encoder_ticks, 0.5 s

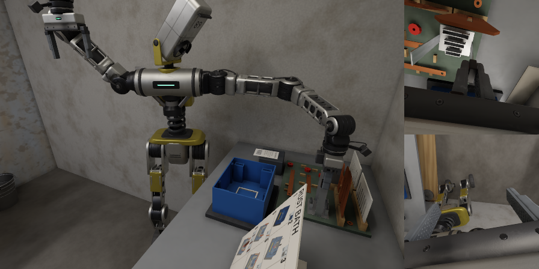R joints -9 138 49 92 -37 111 -141, 313 -255 564, 0 0 -100, 0 -100 0, 110. L joints 77 81 -88 67 -88 79 -122, 387 600 153, 0 0 -100, 95 -32 0, 12. Torso joints 473. Base. Camera 1039 273 601, -91 -12 -39, -12 99 -2
1943,3619,2602,3095,1631,3314,441,110,2923,2968,1052,2813,1048,2951,655,12,473,0,0,2048

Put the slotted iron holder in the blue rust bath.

1943,3618,2602,3095,1631,3314,441,110,2958,2980,1080,2829,1029,3008,660,0,474,0,0,2048
